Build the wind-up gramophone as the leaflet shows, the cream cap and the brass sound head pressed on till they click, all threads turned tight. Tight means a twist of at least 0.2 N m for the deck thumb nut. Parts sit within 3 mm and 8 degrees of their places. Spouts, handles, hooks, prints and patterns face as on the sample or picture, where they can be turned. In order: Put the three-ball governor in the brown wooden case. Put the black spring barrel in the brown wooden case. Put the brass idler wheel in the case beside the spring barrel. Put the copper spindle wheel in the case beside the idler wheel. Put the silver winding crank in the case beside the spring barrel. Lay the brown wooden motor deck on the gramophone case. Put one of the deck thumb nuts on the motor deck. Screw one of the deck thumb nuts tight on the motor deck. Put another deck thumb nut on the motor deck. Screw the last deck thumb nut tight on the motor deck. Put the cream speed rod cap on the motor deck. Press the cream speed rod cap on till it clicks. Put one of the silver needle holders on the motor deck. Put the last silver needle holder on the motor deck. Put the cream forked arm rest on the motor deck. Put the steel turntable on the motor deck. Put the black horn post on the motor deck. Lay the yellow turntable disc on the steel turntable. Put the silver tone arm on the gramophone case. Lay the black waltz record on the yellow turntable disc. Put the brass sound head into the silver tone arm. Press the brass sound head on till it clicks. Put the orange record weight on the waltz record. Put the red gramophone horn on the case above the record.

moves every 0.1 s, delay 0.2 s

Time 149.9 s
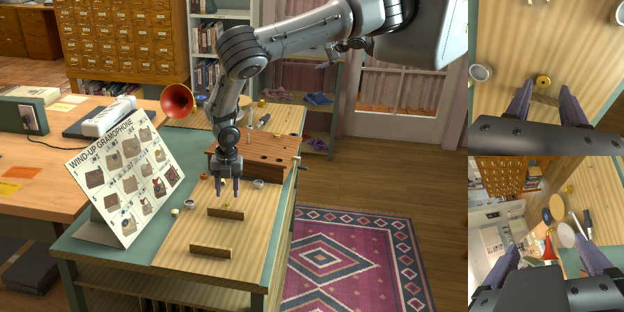C529 R583615669437547561539588473094e708594639 L495685517500600500600500493044e506559469

hold
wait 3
L500499501
hold
hold
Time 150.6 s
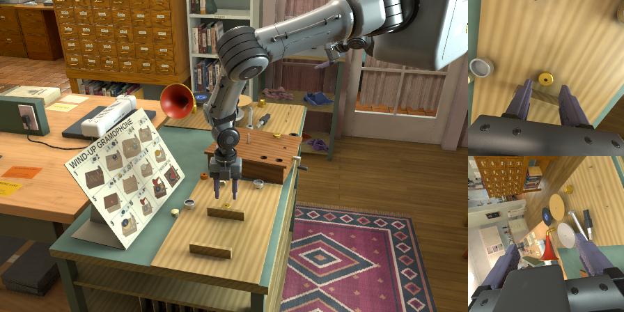C529 R584615670437547561539588473094e708594639 L495685516499600500600501494044e506559468

hold
L500505500
L500509501500500499500
L500514501
L499517501
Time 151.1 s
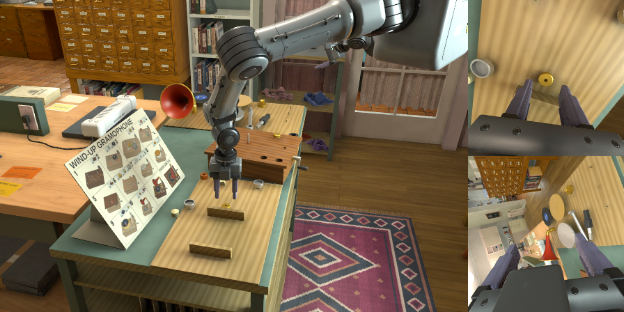C529 R583615670437547561539588473094e708594639 L495686516499600500600501494044e506559469

L500517500
L500514500
L500509500
L499505500
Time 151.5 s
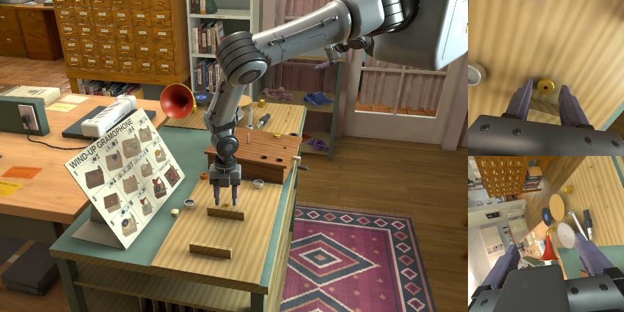C529 R584615670437547561539588473094e708594639 L495693517500600500600500494044e506563473

L500502500
hold
L500500500500500500460
L500500500500500500460
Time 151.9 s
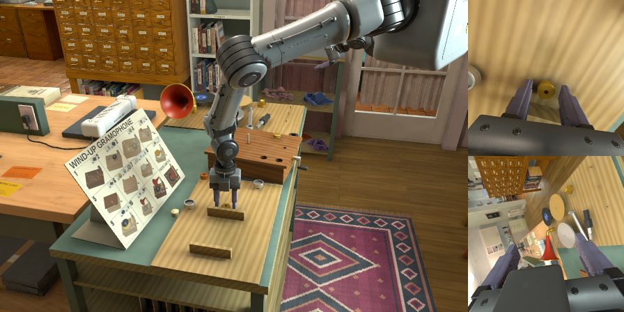C529 R584615670437547561539588473094e708594639 L495695517500600500600500494044e506565474

L500500500500500500460
L500500500500500500460
hold
hold
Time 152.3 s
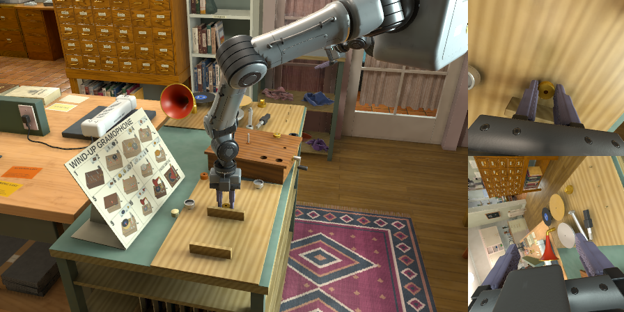C529 R584615670437547561539588473094e708594639 L495695517500600500600500494027e506565474

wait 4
L500496500
L500490501
L499484504500496500500
L498481508500491500500
L498482516500483500500e497493504
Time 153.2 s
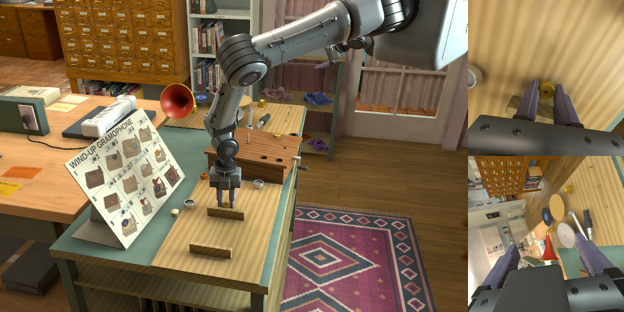C529 R584615670437547561539588473094e708594639 L495693517500600500600500494027e506564473

L497485523500476500500
L497487528500472500500
L497489528499470500500
L496489528499469500500
